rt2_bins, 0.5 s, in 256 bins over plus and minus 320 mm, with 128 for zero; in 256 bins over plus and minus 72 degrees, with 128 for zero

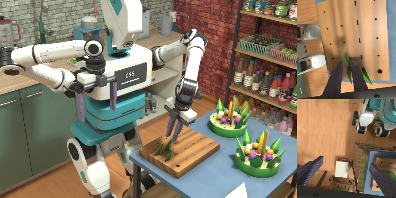R 303 -277 1107, 0 0 -100, 0 100 0, 128. L 424 2 947, -25 -2 -97, 96 7 -26, 22. Base. Camera 1262 -897 1752, -66 60 -46, 66 75 3

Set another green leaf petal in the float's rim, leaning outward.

0 128 128 128 128 128 128 0 124 128 112 128 128 128 211 128 128 128
